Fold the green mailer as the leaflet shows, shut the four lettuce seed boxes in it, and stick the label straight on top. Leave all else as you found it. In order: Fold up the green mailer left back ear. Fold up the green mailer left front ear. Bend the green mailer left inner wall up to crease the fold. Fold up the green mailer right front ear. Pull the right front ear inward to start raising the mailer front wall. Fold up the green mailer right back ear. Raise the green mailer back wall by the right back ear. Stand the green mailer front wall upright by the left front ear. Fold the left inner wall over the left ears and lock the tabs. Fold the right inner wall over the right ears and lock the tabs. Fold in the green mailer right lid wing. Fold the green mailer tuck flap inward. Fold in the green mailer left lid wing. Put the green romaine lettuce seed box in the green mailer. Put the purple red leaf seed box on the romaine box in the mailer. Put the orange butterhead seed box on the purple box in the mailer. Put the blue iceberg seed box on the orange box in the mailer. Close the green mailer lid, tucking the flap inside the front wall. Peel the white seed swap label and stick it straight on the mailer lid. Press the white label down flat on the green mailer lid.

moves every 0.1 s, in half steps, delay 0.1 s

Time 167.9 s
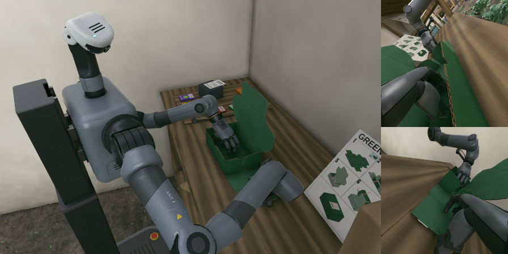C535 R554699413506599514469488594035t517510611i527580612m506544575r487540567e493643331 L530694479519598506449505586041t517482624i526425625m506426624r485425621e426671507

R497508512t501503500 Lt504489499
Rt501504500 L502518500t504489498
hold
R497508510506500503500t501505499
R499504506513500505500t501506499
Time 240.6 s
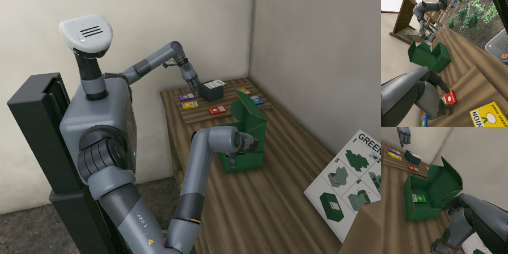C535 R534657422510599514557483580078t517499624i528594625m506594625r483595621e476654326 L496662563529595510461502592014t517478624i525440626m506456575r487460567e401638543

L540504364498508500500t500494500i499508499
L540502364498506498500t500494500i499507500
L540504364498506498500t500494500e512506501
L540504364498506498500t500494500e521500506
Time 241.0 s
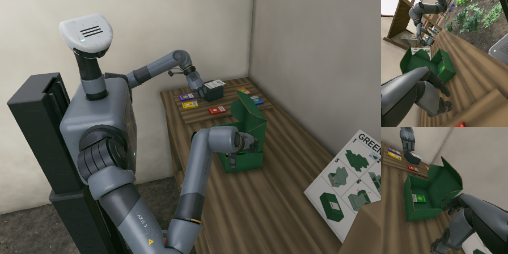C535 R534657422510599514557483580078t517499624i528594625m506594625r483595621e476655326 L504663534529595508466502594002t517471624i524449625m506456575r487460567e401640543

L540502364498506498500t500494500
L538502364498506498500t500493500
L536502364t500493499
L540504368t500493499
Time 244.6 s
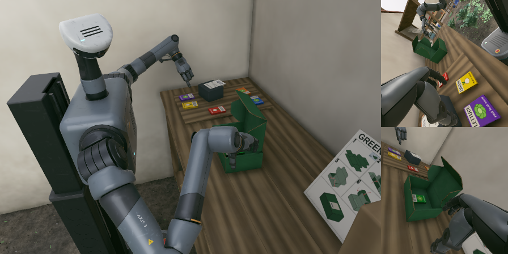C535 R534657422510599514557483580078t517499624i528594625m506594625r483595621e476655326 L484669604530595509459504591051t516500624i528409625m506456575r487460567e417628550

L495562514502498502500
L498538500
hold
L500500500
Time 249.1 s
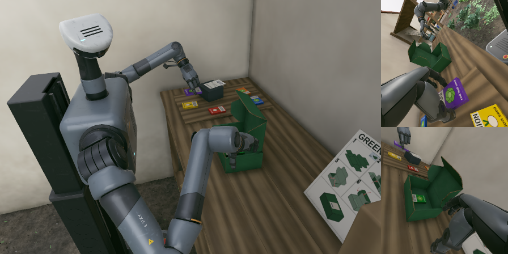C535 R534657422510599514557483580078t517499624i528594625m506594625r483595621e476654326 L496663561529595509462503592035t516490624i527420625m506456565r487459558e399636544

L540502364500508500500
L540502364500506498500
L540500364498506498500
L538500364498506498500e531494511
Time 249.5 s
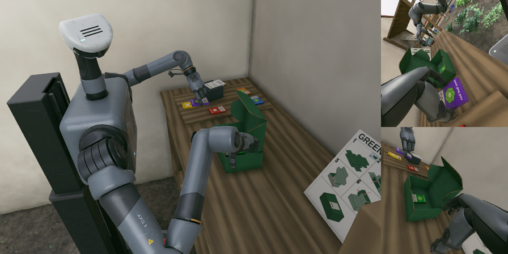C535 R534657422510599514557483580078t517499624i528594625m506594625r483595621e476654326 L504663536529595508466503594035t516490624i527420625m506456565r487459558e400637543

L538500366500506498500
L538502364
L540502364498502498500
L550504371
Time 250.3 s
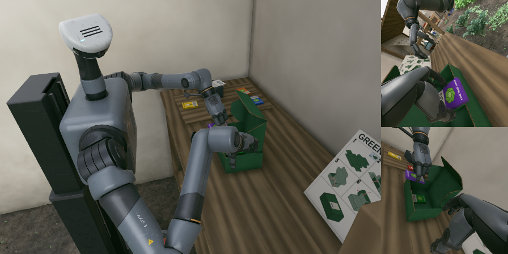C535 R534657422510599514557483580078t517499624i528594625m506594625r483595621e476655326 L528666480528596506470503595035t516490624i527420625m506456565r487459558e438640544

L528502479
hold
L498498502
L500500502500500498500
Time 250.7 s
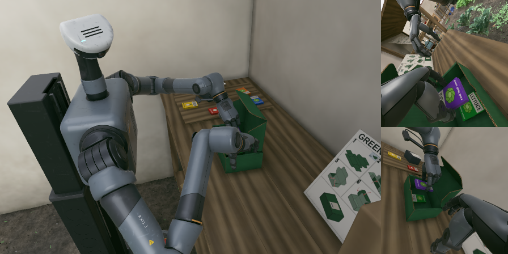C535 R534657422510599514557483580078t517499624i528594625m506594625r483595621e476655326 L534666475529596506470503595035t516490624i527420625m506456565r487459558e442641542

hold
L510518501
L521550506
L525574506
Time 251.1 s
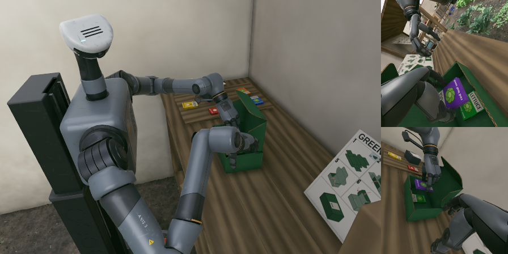C535 R534657422510599514557483580078t517499624i528594625m506594625r483595621e476655326 L535669475530595506470503595035t516490624i527420625m506456565r487459558e442643541

L516584505
L508574501
L500554500
L498536500
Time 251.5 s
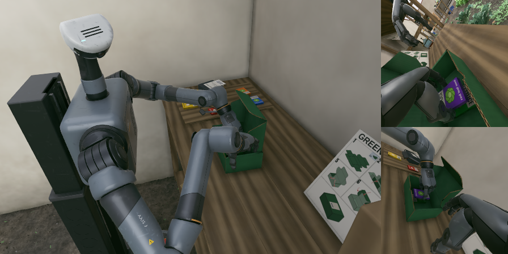C535 R534657422510599514557483580078t517499624i528594625m506594625r483595621e476655326 L539686476529595506470503595035t516490624i527420625m506456565r487459558e441648539

L498526502
L500518502
hold
hold
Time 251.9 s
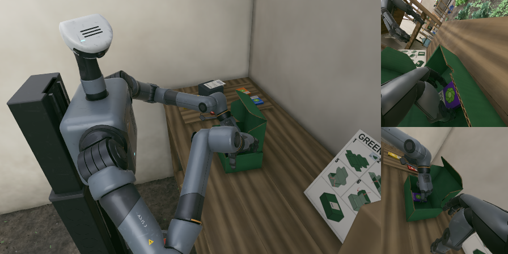C535 R534657422510599514557483580078t517499624i528594625m506594625r483595621e476655326 L538691477530595506470503595035t516490624i527420625m506456565r487459558e440649538

hold
hold
Lt501495500i499504500r500499500
Lt501498500i500501500
Lt500501500i500499500r500501500
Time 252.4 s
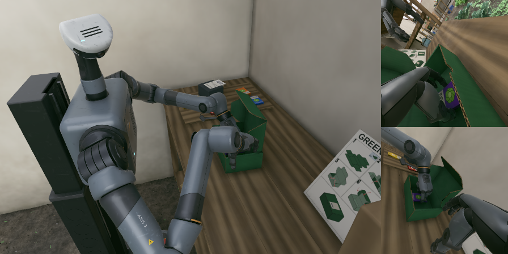C535 R534657422510599514557483580078t517499624i528594625m506594625r483595621e476655326 L538691477530595506470503595035t516490624i527420625m506456565r487458558e440649538

Lt500502500i500499500r500501500
Lt500502500i500499500
Lt500503500i500498500
Lt500505500i501493500m500500502r500500501
Lt500507500i501491500m500501505r500501505
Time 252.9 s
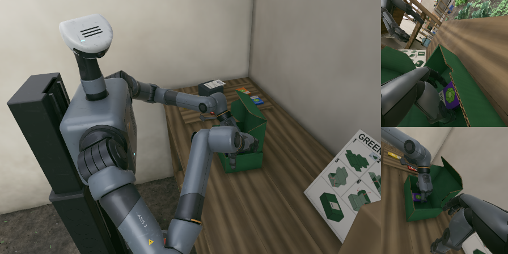C535 R534657422510599514557483580078t517499624i528594625m506594625r483595621e476655326 L538691477530595506470503595042t516494624i527416625m506456565r487459558e440649538

Lm500500506r500501506
Lm500500506r500500506
Lm500500505r500500504
Li500499500m500500503
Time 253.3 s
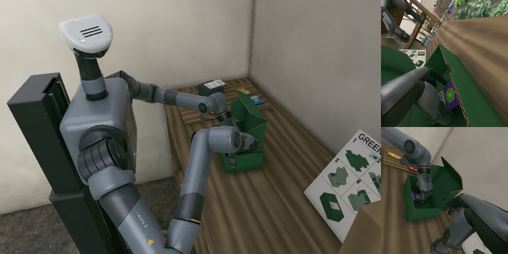C535 R534657422510599514557483580078t517499624i528594625m506594625r483595621e476655326 L538691477530595506470503595050t516499624i528409625m506457573r487460565e440649538

L500496500
L500484500
L498466498m500500501
L496430498
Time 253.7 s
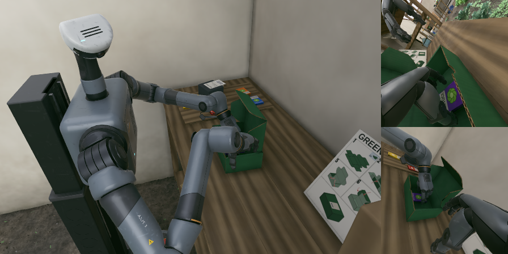C535 R534657422510599514557483580078t517499624i528594625m506594625r483595621e476655326 L538687476530595506470503595051t516499624i528408625m506456574r487460566e441648539

L488398499
L462398505
L433418518
L413450540
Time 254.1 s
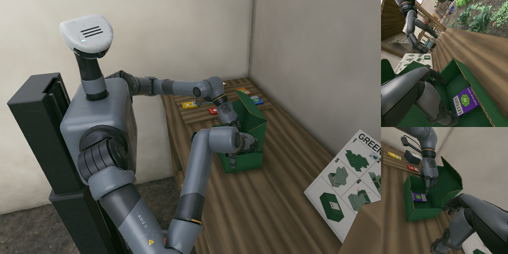C535 R534657422510599514557483580078t517499624i528594625m506594625r483595621e476655326 L531667478530595506470503595051t516499624i528408625m506456575r487460566e437639544

L407474563e388462528
L424490587e389472514
L447496603
L464498614
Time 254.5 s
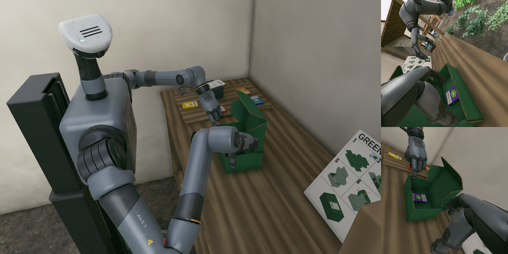C535 R534657422510599514557483580078t517499624i528594625m506594625r483595621e476655326 L514663496531595506470504595051t516499624i528408625m506456575r487460566e414633548

L477498617500496502500
L508490606499470506500
L541484591495442513500
L556478579495428513500
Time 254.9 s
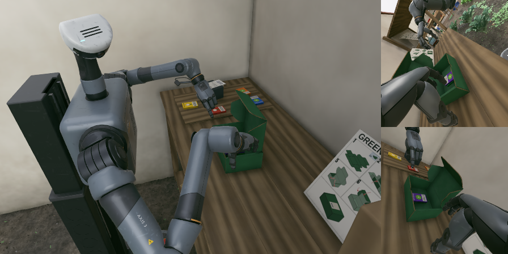C535 R534657423510599514557483580078t517499624i528594625m506594625r483595621e476655326 L515661518525596510450504587051t516499624i528408625m506456575r487460566e408632548

L553478571493426511500
L540478565493426511500
L528478560491424509500
L519478552491424507500
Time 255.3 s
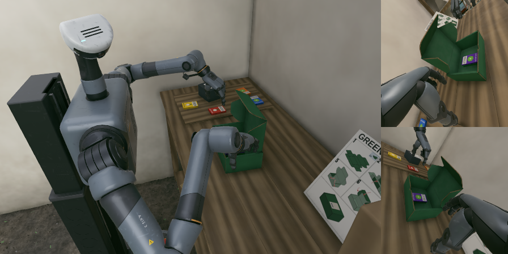C535 R534657422510599514557483580078t517499624i528594625m506594625r483595621e476655326 L523657530511599513416502554051t516499624i528408625m506456575r487460566e412627549

L514478547488426503500
L510480541488426503500
L506480540488426501500
L503478538488426499500
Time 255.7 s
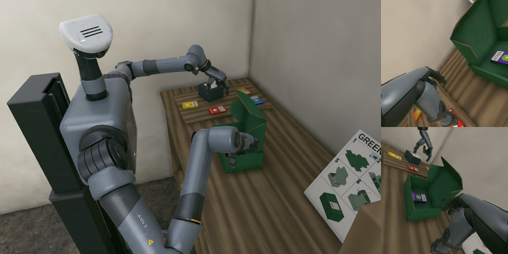C535 R534657422510599514557483580078t517499624i528594625m506594625r483595621e476655326 L525652541500600506400501494051t516499624i528408625m506456575r487460566e414623551

L503478534488432499500
L502486522492458501500
hold
L500502500500498500500
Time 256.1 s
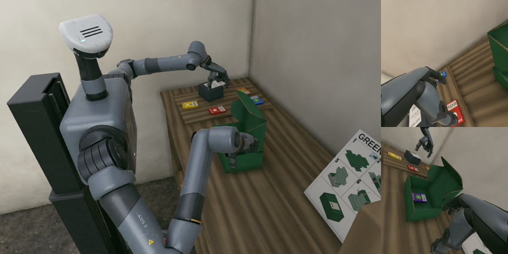C535 R534657422510599514557483580078t517499624i528594625m506594625r483595621e476655326 L526649546499600500407499463051t516499624i528408625m506456575r487460566e416622551

hold
hold
hold
hold
R500444500 L500456500
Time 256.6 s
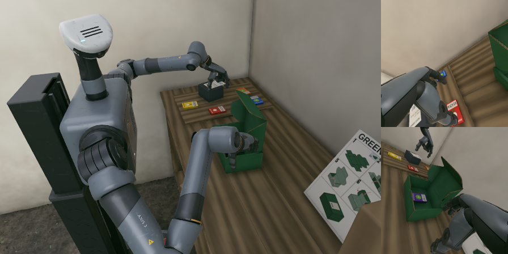C535 R534657422510599514557483580078t517499624i528594625m506594625r483595621e476655326 L526649546499600500407500462051t516499624i528408625m506456575r487460566e416622551

R498386500 L500412500
R498362498500498500500 L500392498e519454506
R498366498 L498396498e518450504
R498364500e571434532 L500394500e520444504
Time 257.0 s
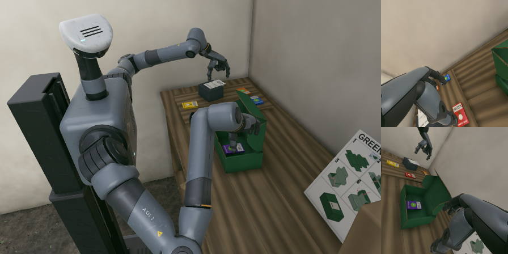C535 R534631422510599514557483580078t517499624i528594625m506594625r483595621e490643330 L526629545499600500407500463051t516499624i528408625m506457575r487460566e420613552

R496374500 L500402502
R498422500 L498440500
L500478500
R500500500
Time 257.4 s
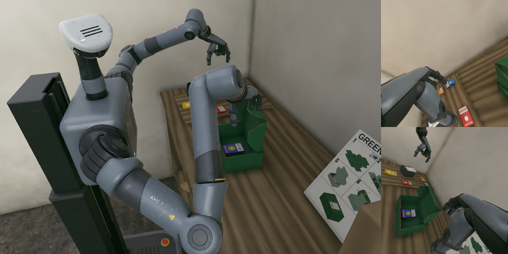C535 R534613422510599514557483580078t517499624i528594625m506594625r483595621e499634335 L526615546499600500407499463051t516499624i528408625m506456575r487460566e422606552

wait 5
R500500500
hold
hold
B500500498
R500500500 B500500492
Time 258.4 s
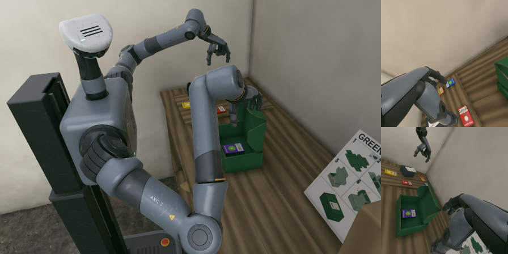C535 R534614422510599514557483580078t517499624i528594625m506594625r483595621e499634335 L526615545499600500407499463051t516499624i528408625m506457575r487460566e422606552

B499500484
B498500475
L500498496 B498500468
L500498496 B498500461
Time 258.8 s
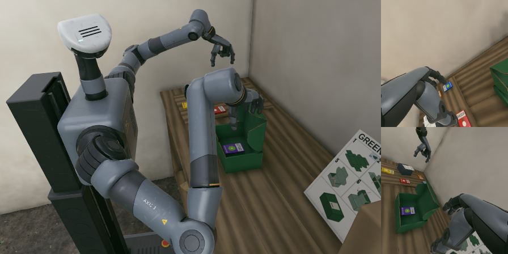C535 R533614414511599513562483576078t517499624i528594625m506594625r483595621e492634329 L533615538499600500405499469051t516499624i528408625m506457575r487460566e430606551

R500500498 B497500454
L502500498 B496500447
R500500498 B496500441
L500498498 B496500436
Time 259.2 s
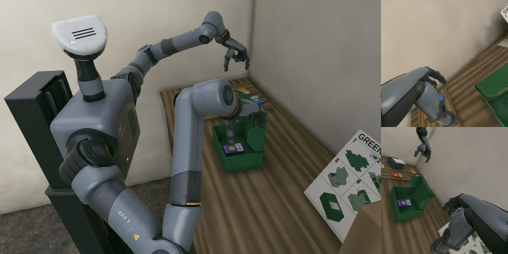C535 R529614396513599511573483566078t517499624i528594625m506594625r483595621e476634318 L548615517499600500401499484051t516499624i528408625m506457575r487460566e449605547

B496500431
R500500498 B495500427
B495500423
B495500419
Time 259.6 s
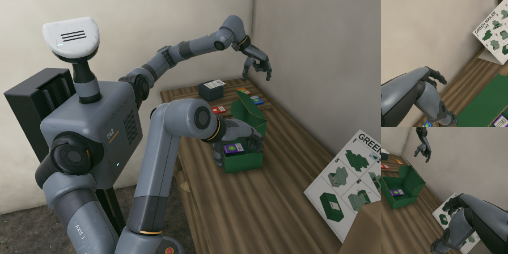C535 R519614371515599509586483549078t517499624i528594625m506594625r483595621e450634307 L564615486499600500400499505051t516499624i528408625m506457575r487460566e472605536

L498498498 B494500416
B494500415
B494500415
B495500415
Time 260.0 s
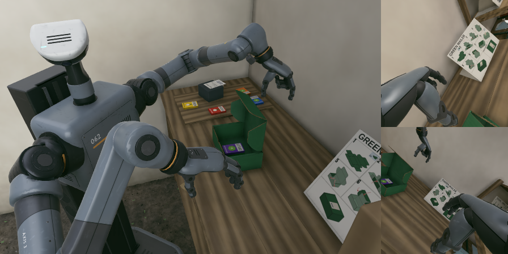C535 R503614349516599505594483529078t517499624i528594625m506594625r483595621e426634301 L572615451500600501404499527051t516499624i528408625m506457575r487460566e491605522

L500500500 B495500415
B495500417
B494500420
B494500423
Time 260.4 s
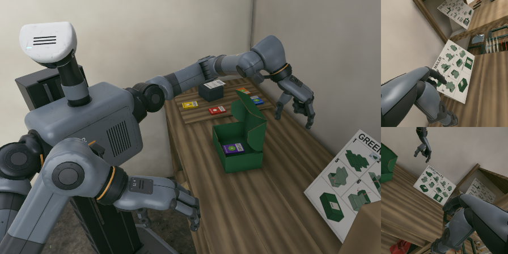C535 R477614326517599501599483502078t517499624i528594625m506594625r483595621e386634303 L571615406500600501415499552051t516499624i528408625m506456575r487460566e515605493

B495500427
B496500432
B496500437
L502502502 B496500443
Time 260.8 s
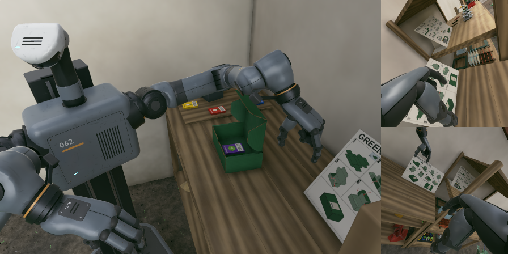C535 R454614315517599497597483482078t517499624i528594625m506594625r483595621e360634311 L562615373500600501427499569051t516499624i528408625m506456575r487460566e526605470

L500500504 B496500450
B497500457
B497500464
R502500502 B498500471
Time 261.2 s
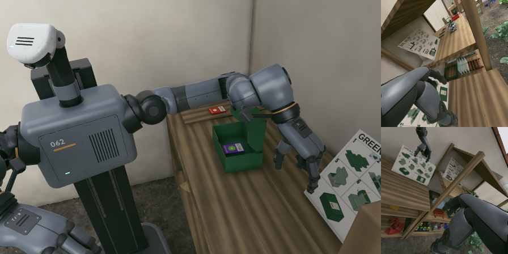C535 R438614310516599495593483469078t517499624i528594625m506594625r483595621e344634319 L553615354500600501437500578051t516499624i528408625m506457575r487460566e530605455

B499500480
L502500502 B499500488
R502500500 L502500504
B493500503
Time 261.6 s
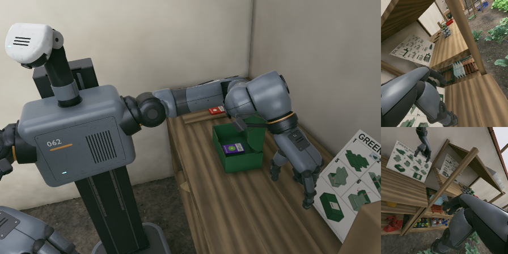C535 R433614309516599494592483465078t517499624i528594625m506594625r483595621e339634322 L550615348500600501441499581051t516499624i528408625m506457575r487460566e531606450

R502498502 B483500510
B470500517
B459499523
L497494512 B450499528
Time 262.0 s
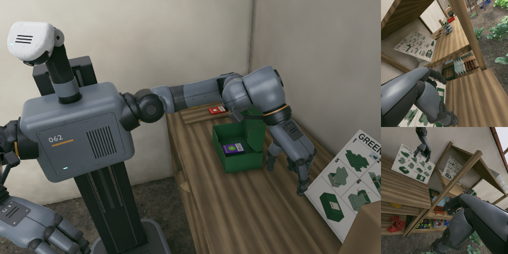C535 R434614321516599495594483469078t517499624i528594625m506594625r483595621e340634329 L549616365500600501437499578051t516499624i528408625m506456575r487460566e525606466

B443498531
R500500502 B438498533
B436498535
B435498534
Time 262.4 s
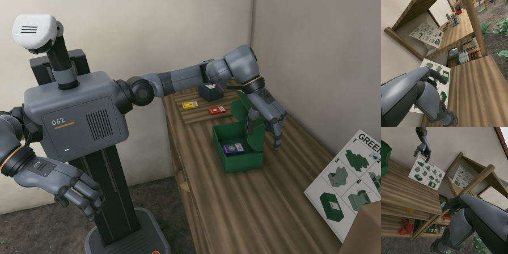C535 R433614349517599496596483479078t517499624i528594625m506594625r483595621e339634347 L543615405500600501429499571051t516499624i528408625m506456575r487460566e509606502

B437498534
B443498532
B450499528
B459499521
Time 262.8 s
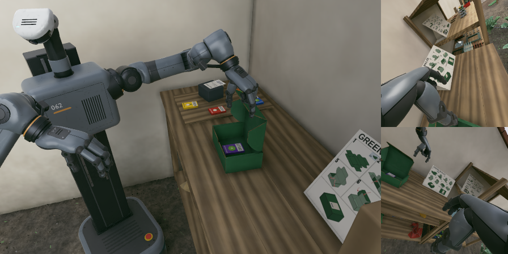C535 R429613376517599498598483488078t517499624i528594625m506594625r483595621e336634364 L533615442500600500423500564051t516499624i528408625m506457575r487460566e490606535

B470500515
R499502494 L501502492 B483500510
B494500505
B502500508
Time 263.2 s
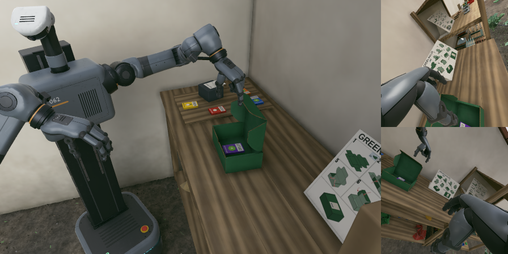C535 R427613384517598498598483491078t517499624i528594625m506594625r483595621e334634370 L529615453500600500421500561051t516499624i528408625m506457575r487460566e483606545

B506500517
B508500528
R502500504 L501500506 B511500538
B514501546
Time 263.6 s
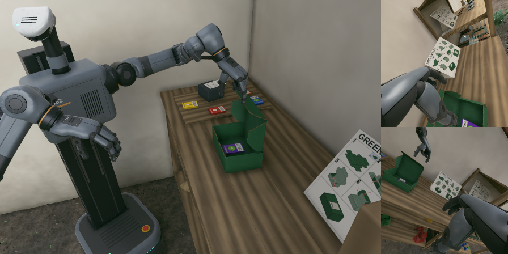C535 R436614385517599500598483498078t517499624i528594625m506594625r483595621e344634365 L533615461500600501417500556051t516499624i528408625m506457575r487460566e481606551

L502500502 B516501554
R504500498 B518501560
R502500500 L502500500500498500500 B521501565
L500500502 B522502572
